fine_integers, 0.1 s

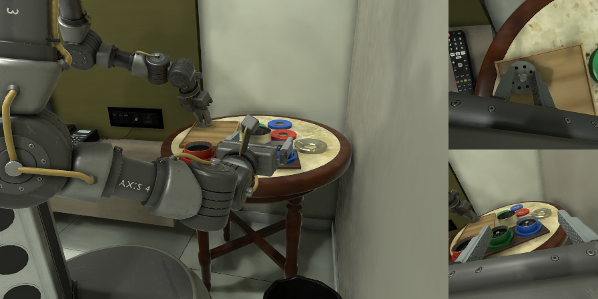R 395 -105 270, 72 69 0, 69 -72 0, 110. L 445 402 171, 41 27 -87, 54 -84 0, 30. Base. Camera 56 -697 532, 36 85 -38, 91 -40 -4
39485,-10481,26955,-17730,-7102,-17774,11000,44525,40163,17143,-27854,-8241,-7358,2979,0,0,0

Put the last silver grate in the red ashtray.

39498,-10503,26952,-17730,-7099,-17773,11000,44518,40176,17106,-27860,-8246,-7362,0,-2,1,4
